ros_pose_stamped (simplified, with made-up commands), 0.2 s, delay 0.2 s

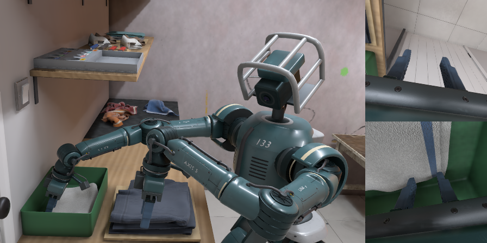R 711 -272 846, 30 -12 -95, 37 93 0, 39. L 513 114 1009, 17 0 -98, 34 94 6, 55. Base. Camera 779 832 1516, -42 -85 -31, -90 42 6
right_pose: {position: {x: 0.7110, y: -0.2719, z: 0.8457}, orientation: {x: 0.187, y: 0.968, z: -0.031, w: 0.161}}
right_gripper: {position: 0.0393}
left_pose: {position: {x: 0.5128, y: 0.1140, z: 1.0094}, orientation: {x: 0.176, y: 0.980, z: 0.016, w: 0.086}}
left_gripper: {position: 0.0554}
base: {forward: 0.0000, left: 0.0000, turn_left: 0.000}

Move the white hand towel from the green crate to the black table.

right_pose: {position: {x: 0.7134, y: -0.2744, z: 0.8348}, orientation: {x: 0.188, y: 0.968, z: -0.031, w: 0.161}}
left_pose: {position: {x: 0.5130, y: 0.1138, z: 1.0094}, orientation: {x: 0.176, y: 0.980, z: 0.016, w: 0.086}}
base: {forward: 0.0000, left: -0.0002, turn_left: 0.000}
